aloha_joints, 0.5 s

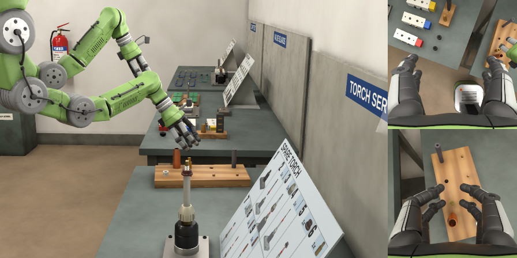R joints -31 11 44 50 118 101 -66, 639 -13 904, 53 -28 -80, -45 -89 1, 29, tips 18 -22 147, 18 22 146, -18 22 146, -18 -22 147. L joints 13 -22 94 65 60 -140 134, 535 275 1095, 46 0 -89, 0 -100 0, 126, tips 18 74 147, 18 -74 147, -18 -74 147, -18 74 147. Torso joints 714. Base. Camera 177 -1447 1363, 30 92 -26, 95 -31 1
[0.222, -0.388, 1.635, 1.126, 1.048, -2.443, 2.344, 1.00, 0.018, 0.074, 0.147, 0.018, -0.074, 0.147, -0.018, -0.074, 0.147, -0.018, 0.074, 0.147, -0.539, 0.184, 0.762, 0.872, 2.056, 1.757, -1.144, 0.23, 0.018, -0.022, 0.147, 0.018, 0.022, 0.146, -0.018, 0.022, 0.146, -0.018, -0.022, 0.147, 0.714, 0.000, 0.000, 0.000]

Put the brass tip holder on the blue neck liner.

[0.223, -0.388, 1.635, 1.125, 1.049, -2.443, 2.344, 1.00, 0.018, 0.074, 0.147, 0.018, -0.074, 0.147, -0.018, -0.074, 0.147, -0.018, 0.074, 0.147, -0.539, 0.200, 0.707, 0.859, 2.094, 1.685, -1.092, 0.23, 0.018, -0.022, 0.147, 0.018, 0.023, 0.147, -0.018, 0.022, 0.147, -0.018, -0.022, 0.147, 0.714, 0.000, 0.000, 0.000]
